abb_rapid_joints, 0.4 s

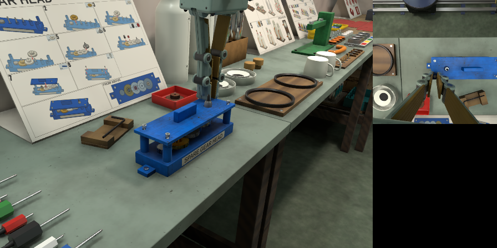R joints -13 58 94 0 27 -160, 843 182 91, 0 0 -100, 12 99 0, 13. Torso joints 233. Base. Camera 464 774 331, 53 -73 -42, -80 -60 4
MoveAbsJ [-12.6,58.1,94.5,0.0,27.3,-160.5], vmax, fine, tool0;
g_MoveTo 13.1;
Set_torso [232.9];
Set_base [0.0,0.0,0.0];

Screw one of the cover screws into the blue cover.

MoveAbsJ [-12.6,58.1,94.5,0.1,27.3,-156.1], vmax, fine, tool0;
g_MoveTo 6.3;
